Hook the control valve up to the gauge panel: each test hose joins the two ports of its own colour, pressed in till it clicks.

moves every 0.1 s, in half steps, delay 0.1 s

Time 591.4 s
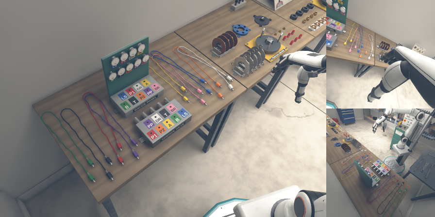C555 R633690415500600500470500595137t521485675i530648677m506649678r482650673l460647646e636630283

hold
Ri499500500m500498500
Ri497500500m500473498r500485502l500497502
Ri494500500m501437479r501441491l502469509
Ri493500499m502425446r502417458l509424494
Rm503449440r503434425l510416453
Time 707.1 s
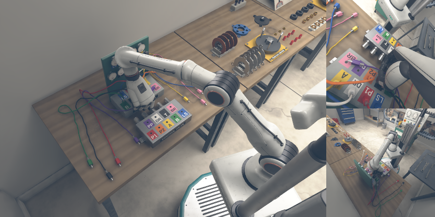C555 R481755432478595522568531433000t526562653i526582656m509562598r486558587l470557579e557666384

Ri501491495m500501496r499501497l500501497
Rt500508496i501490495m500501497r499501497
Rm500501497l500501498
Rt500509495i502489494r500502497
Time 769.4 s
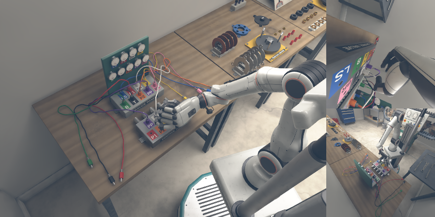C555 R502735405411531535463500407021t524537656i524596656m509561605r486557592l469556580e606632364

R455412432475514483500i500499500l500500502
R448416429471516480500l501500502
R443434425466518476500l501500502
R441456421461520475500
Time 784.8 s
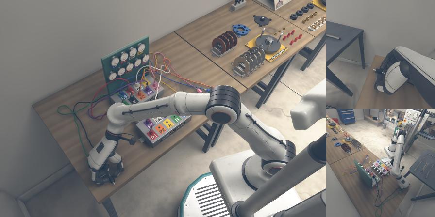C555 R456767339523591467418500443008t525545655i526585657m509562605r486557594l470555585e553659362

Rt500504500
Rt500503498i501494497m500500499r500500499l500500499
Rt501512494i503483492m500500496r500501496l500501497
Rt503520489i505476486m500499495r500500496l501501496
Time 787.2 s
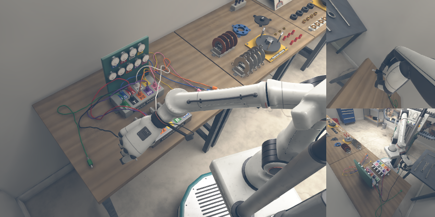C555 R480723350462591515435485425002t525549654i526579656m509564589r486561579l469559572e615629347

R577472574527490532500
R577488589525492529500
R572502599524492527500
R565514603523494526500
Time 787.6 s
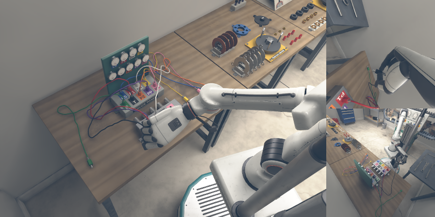C555 R495715366437572529445486418002t525549654i526579656m509564589r486561579l469559572e637631338

R552528609522494524500
R542538616522494524500
R533546616521496522500
R526550613520496521500
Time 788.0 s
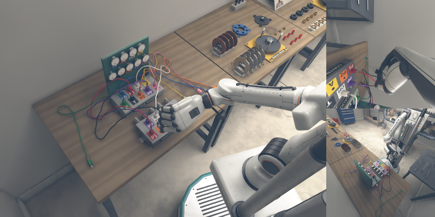C555 R506719389422552535453489412002t525549654i526579656m509564589r486561579l469559572e629630335

R519552606519496519500
R511554597515498517500
R502548574510500512500
R494542551507500507500
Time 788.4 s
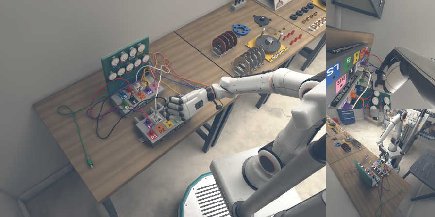C555 R510729412414535537458494409002t525549654i526579656m509564589r486561579l469559572e612630357

R490530530505502504500
R491518513
R497506502
R500500500
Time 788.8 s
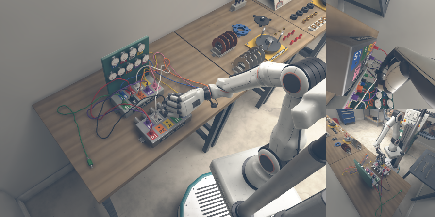C555 R508736419412530538459496409002t525549654i526579656m509564589r486561579l469559572e606633369

hold
hold
R502514499500500496500
R502530499499498491500
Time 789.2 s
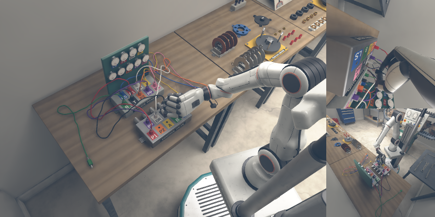C555 R507737419413530539458496409002t525549654i526579656m509564589r486561579l469559572e606633369

R502536499498498489500
R503532501498500489500
R502518499
R502504499
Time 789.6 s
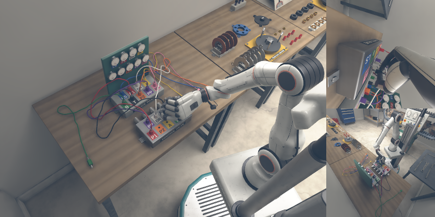C555 R508744419415537538459498409002t525549654i526579656m509564589r486561579l469559572e604634372

hold
hold
R503506501
R504514500499500498500
R504520500
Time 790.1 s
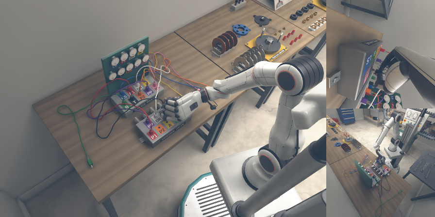C555 R508745419415537538459498409002t525549654i526579656m509564589r486561579l469559572e604634373

R505518497
R505514497
hold
hold
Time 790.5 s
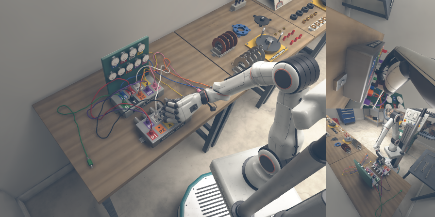C555 R508748419415537538459498409001t524549654i526579656m509564589r486561579l469559572e602635375

R506512501
R507520503
R507524503
R507524503t505524487i505476484
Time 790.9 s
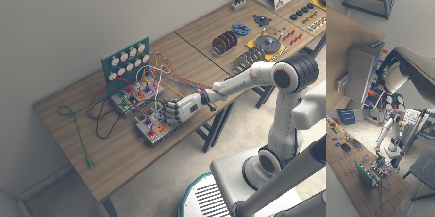C555 R508749419415538538459498409001t523550654i526580657m509564589r486561579l469559572e602635376

R507522503
R506518501
hold
hold
R507512500t504512495i503486493
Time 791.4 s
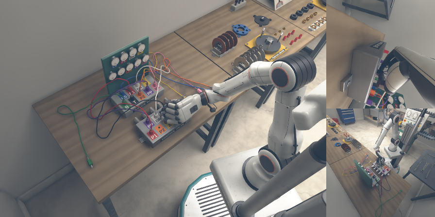C555 R508751420415537538459498409000t520551653i526581657m509564589r486561579l469559572e601636378

R508506497500500500500t500499500i500499500
R517498494i500501500
R527484490499500498500t500498499i499501499
R539474490495502492500t500498499i500501498
R549476491489504483500t501494500i499507499m500499505r500499502l500499502
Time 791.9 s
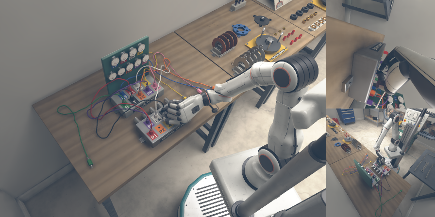C555 R511750419416538538458498409002t520550653i526582658m509564589r486561579l469559572e603635376

R552484496480504472500t503489502i499512500m500498510r500497509l501497507
R554492504474506462500t503490502i499511500m500497511r500498506l501498505
R556496510470510455500t502495501m499500509r500496506l502497505
R558498513468510452500m499501506r500497505l501498504
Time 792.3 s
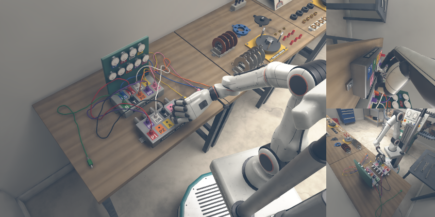C555 R523748418426558534455494411017t522539655i524594657m509561599r486559586l469557578e610631365

R558498518466510450500t501500500l501498504
R559500527466510450500i500500499m500500502r500500503
R562502546468510452500r500501502l500500502
R566502567466510450500r500501502
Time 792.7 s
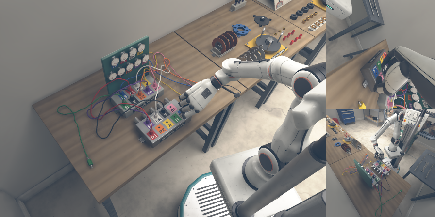C555 R537749421454587520445491417020t524538655i524596657m508562605r486556591l470554582e611631363

R567502588466510450500r500501502l500501501
R564504599468510452500l500501501
R555504603469510454500
R537506597472510456500
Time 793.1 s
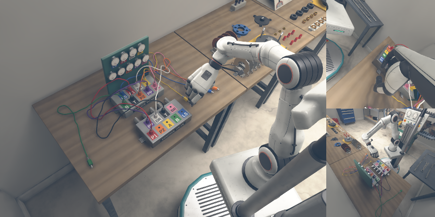C555 R551750435484599502437491422020t524538655i524596656m509562605r486557593l470555584e606637383

R517510588477508460500
R498512579480506468500
R486512572483504473500
R482518561488504477500
